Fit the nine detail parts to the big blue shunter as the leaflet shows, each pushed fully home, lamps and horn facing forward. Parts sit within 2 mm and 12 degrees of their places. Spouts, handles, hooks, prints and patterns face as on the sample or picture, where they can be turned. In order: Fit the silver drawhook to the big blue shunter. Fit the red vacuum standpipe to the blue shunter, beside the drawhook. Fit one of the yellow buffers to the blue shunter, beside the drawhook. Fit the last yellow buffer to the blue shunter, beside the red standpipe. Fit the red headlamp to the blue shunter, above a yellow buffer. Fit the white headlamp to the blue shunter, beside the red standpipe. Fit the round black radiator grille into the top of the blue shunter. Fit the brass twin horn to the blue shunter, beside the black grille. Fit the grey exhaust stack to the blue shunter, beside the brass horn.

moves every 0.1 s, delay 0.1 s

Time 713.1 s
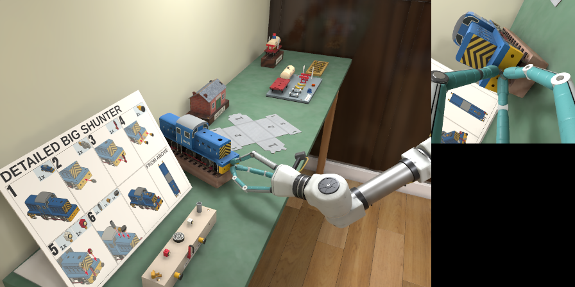C531 R514652471427519566515598489004t500487701i507504699m495502698e648608443

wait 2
Ri493498498m508498497
R498498501i498499499m503499499
R499498500t500499500i501500500m499500500
R500498500t500498500i501501500m499501500
R501498499t500497500i501501500m498501500
R503498497i502501500m498501500
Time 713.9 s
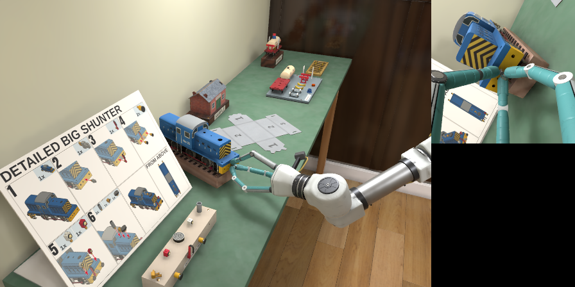C531 R513652471427519566515598489006t500487700i508504699m494503698e648608443

R509498491499500501500t500501500
R516498482497500502500t500501500
R519499467492500504500i501501501m497502501
R517500453487500507500i501501501
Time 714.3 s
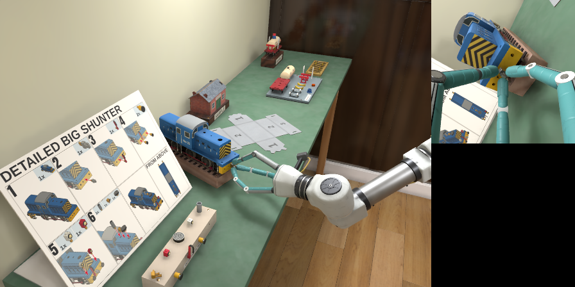C531 R515652469427519566514598488010t500487700i510505699m492504698e649607442

R505501441482499510500m497502501
R493502435479499512500e500518476
R483502432478499513500i501500500e492522472
R479503431477499513500e488523469
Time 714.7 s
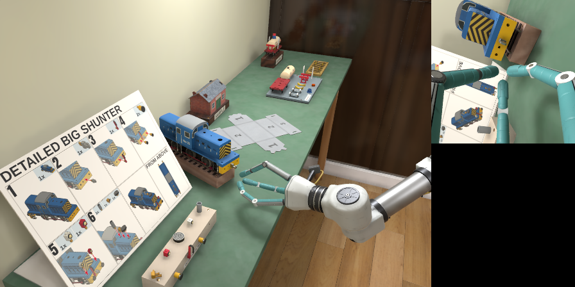C531 R518653453425523562506596472013t500486700i511506700m489506699e653610437

R478503430477499513500e487523466
R478503430477499513500e486522465
R478503430478499513500
R478503431478499513500
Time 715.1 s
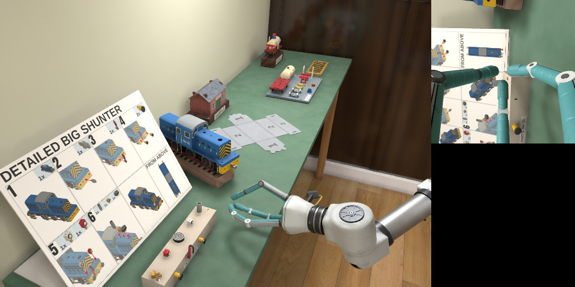C531 R511654431421527555493585448014t500486700i512506700m489506699e649618426

R478504431478499513500
R477504433477499513500
R472506440478498512500
R467508451479498511500
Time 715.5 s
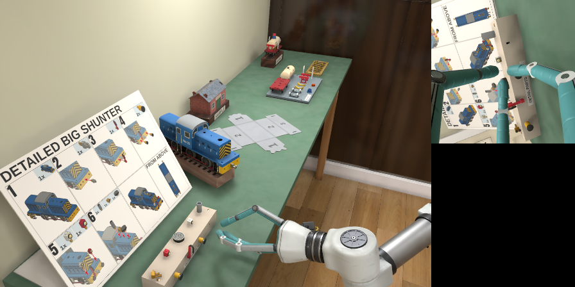C531 R504656409417528548482569429014t500486700i512506700m489506699e644625413

R466508472484499509500
R469507490489499507500
R475505503494499504500
R480502507
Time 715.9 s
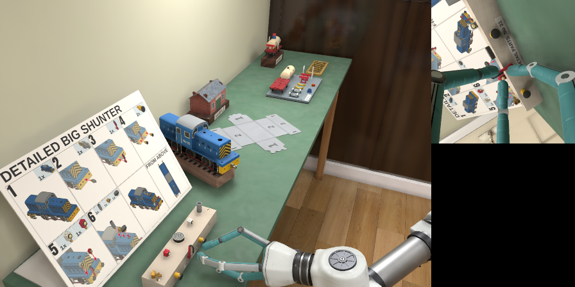C531 R494658397413527541477551417014t500487700i512506700m489506699e636628405

R487501505
hold
hold
hold
